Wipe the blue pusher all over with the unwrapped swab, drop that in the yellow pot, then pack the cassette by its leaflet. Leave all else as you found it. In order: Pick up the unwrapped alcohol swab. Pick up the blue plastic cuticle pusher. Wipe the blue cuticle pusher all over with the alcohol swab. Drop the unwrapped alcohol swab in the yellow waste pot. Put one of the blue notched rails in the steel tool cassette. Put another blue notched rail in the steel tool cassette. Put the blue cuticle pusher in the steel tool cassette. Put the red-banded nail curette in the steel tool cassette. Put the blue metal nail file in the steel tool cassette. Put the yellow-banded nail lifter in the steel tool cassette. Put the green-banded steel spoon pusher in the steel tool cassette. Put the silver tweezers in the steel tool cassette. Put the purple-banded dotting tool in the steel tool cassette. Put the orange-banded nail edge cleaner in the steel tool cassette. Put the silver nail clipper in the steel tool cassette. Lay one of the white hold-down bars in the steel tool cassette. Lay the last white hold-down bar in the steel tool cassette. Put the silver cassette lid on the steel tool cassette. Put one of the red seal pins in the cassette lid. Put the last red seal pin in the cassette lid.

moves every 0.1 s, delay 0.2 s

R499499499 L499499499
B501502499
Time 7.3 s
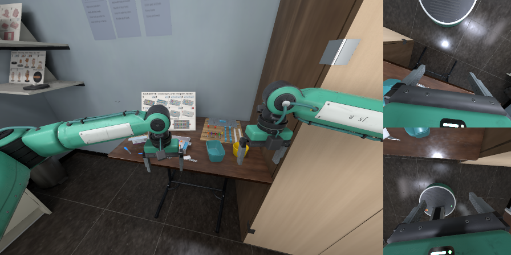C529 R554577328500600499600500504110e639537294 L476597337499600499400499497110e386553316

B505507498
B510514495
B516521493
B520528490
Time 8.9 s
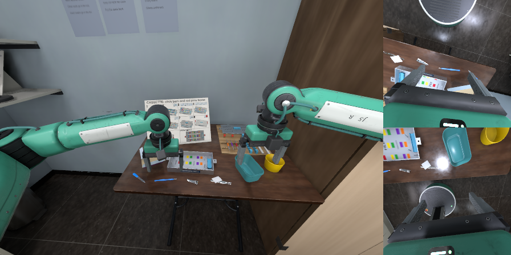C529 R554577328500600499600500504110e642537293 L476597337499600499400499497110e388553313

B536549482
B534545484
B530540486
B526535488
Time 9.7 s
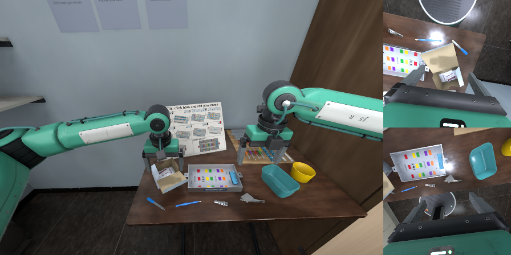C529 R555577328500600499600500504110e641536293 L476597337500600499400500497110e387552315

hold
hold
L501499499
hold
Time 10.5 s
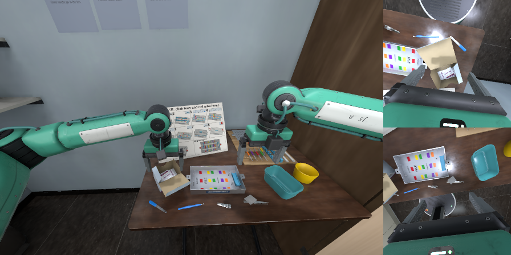C529 R554577328500600499600500504110e639537294 L476597337499600499400499497110e386553316

R503525500500501500460
R505539501500501500460
R507549501501501500460e506521498
R507557501501501500460e507522497
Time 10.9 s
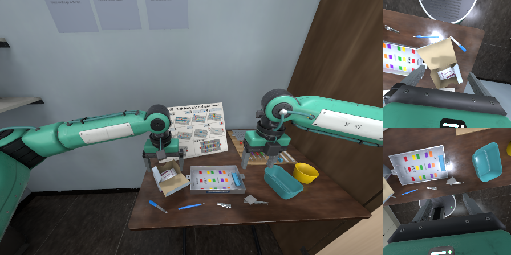C529 R555584329500600499600500503068e640539294 L476597337499600499400499497110e386553316

R508559501501501500461e505524498
R508557501500502500500e506525498
R508551502e505521498
R508539501501501500500
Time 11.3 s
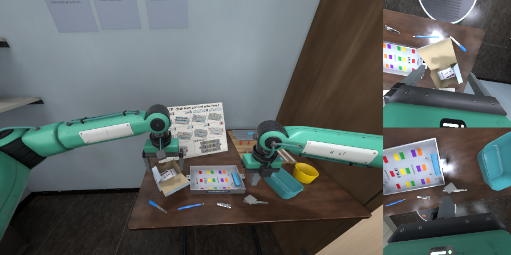C529 R559609330500600500600500502000e643549292 L476596337499600499400499497110e386552316

R507526501
R504512500
R501503500
hold
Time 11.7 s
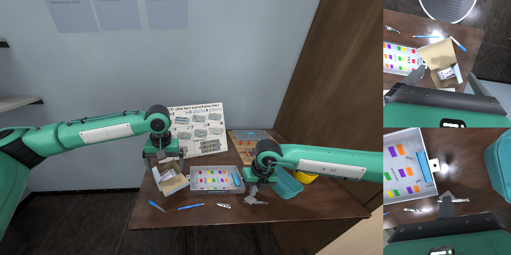C529 R562624330500600500600500500000e645556291 L476597337499600499400499497110e386553316

R499499499
hold
hold
hold
R499498498
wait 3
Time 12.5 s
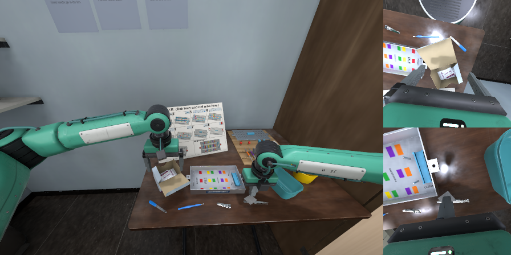C529 R562625330500600500600500500000e645556291 L476597337499600499400499497110e386553316

R499500500
R499502500
R499505500
R500505500
R500505500
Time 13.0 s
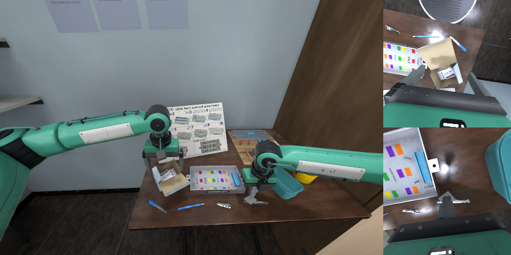C529 R562625330500600500600500500000e645557291 L476597337499600499400499497110e386553316

R500505500
R499505500
R499504500
R499504499
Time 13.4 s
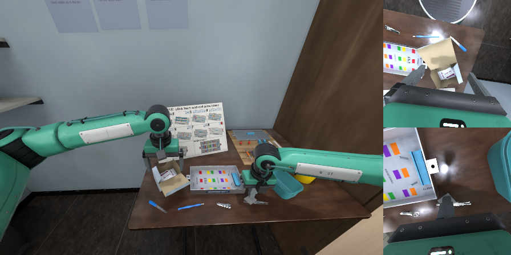C529 R562628331500600500600500500000e645558291 L476597337499600499400499497110e386553316

R500505499
R500505499
R500505499
R499505499
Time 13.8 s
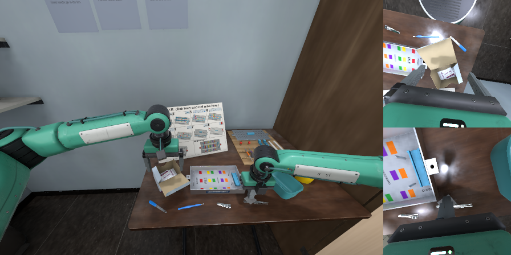C529 R562630331500600500600500500000e645559292 L476597337499600499400499497110e386553316

R500499499
hold
hold
R499499499
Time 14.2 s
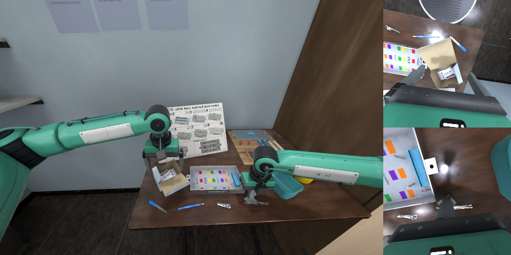C529 R562631331500600500600500500000e645559292 L476597338499600499400499497110e386553316

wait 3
R500500500
R502500502
R505500505
R510500510
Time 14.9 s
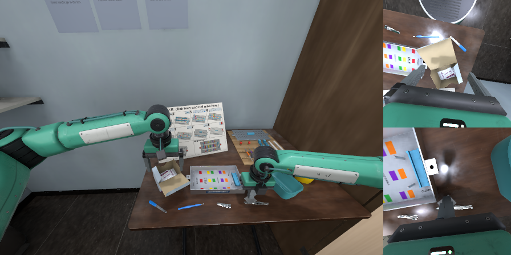C529 R562631331500600500600500500000e645559292 L476597337499600499400499497110e386553316

R514500513
R515500515
R515500515
R512500512
